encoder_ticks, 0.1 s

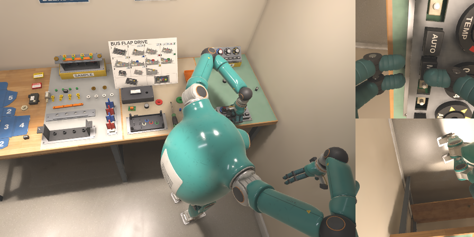R joints 2 133 20 126 -49 74 62, 289 -301 245, 0 0 -100, -93 36 0, 126, tips 0 -75 146, 12 74 147, -12 74 147. L joints 73 67 -72 134 -100 83 159, 317 187 41, 2 0 -100, 24 97 1, 18, tips 0 17 124, 12 -18 131, -12 -17 130. Torso joints 486. Base. Camera -433 -336 1217, 30 46 -83, 89 -44 8
2065,3558,2273,3485,1494,2893,2751,126,0,-75,146,12,74,147,-12,74,147,2884,2813,1225,3568,908,2990,3853,18,0,17,124,12,-18,131,-12,-17,130,486,0,0,2048

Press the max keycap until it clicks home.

2071,3556,2273,3482,1494,2897,2751,126,0,-75,146,12,74,147,-12,74,147,2868,2805,1214,3560,888,2975,3849,19,0,19,130,12,-18,131,-12,-16,130,484,0,0,2048
